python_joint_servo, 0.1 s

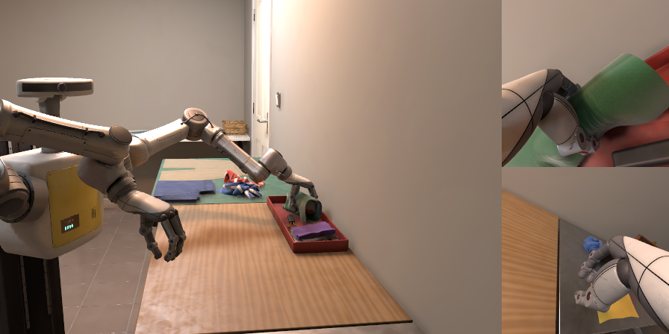R joints 136 81 -123 127 -109 52 -100, 536 -231 183, 17 0 -99, 99 0 17, 22, tips 15 32 134, 25 69 135, 7 70 135, -12 70 132. L joints 89 92 -117 95 50 -35 84, 670 643 43, 12 7 -99, -85 -51 -13, 42, tips 12 -12 133, 25 -70 136, 7 -70 136, -12 -74 132. Torso joints 557. Base. Camera 997 -1060 571, -30 93 -21, 95 31 1
right.servo_j([2.382, 1.416, -2.155, 2.225, -1.894, 0.914, -1.753])
right.gripper.move(0.022)
right.move_thumb(0.015, 0.032, 0.134)
right.move_index(0.025, 0.069, 0.135)
right.move_middle(0.007, 0.070, 0.135)
right.move_ring(-0.012, 0.070, 0.132)
left.servo_j([1.555, 1.599, -2.036, 1.652, 0.878, -0.608, 1.459])
left.gripper.move(0.042)
left.move_thumb(0.012, -0.012, 0.133)
left.move_index(0.025, -0.070, 0.136)
left.move_middle(0.007, -0.070, 0.136)
left.move_ring(-0.012, -0.074, 0.132)
torso.move(0.557)
base.move(0.000, 0.000, 0.000)

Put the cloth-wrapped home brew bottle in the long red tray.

right.servo_j([2.382, 1.417, -2.155, 2.226, -1.895, 0.914, -1.753])
right.move_thumb(0.015, 0.031, 0.134)
right.move_index(0.025, 0.070, 0.135)
left.servo_j([1.548, 1.602, -2.033, 1.660, 0.864, -0.611, 1.471])
left.gripper.move(0.027)
left.move_thumb(0.015, -0.047, 0.127)
left.move_index(0.023, -0.048, 0.128)
left.move_middle(0.006, -0.058, 0.131)
left.move_ring(-0.011, -0.068, 0.130)
